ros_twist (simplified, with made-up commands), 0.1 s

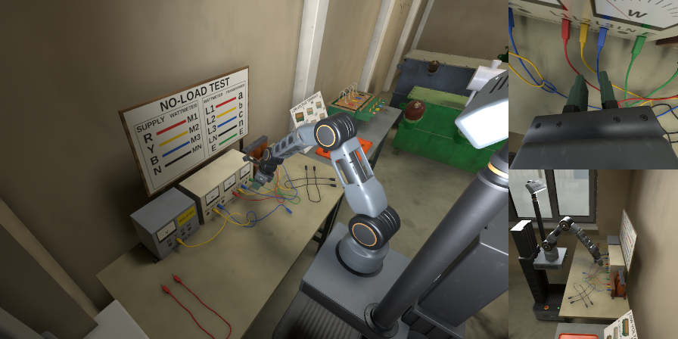R 568 -78 106, 34 15 -93, 36 -93 -1, 22. Base. Camera 67 616 872, 47 -63 -62, -79 -61 2

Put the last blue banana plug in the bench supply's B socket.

twist: {linear: {x: -0.088, y: -0.010, z: -0.008}, angular: {x: 0.05, y: 0.07, z: 1.31}}
gripper: {position: 0.022}
cmd_vel: {linear: {x: 0.000, y: 0.000}, angular: {z: 0.00}}
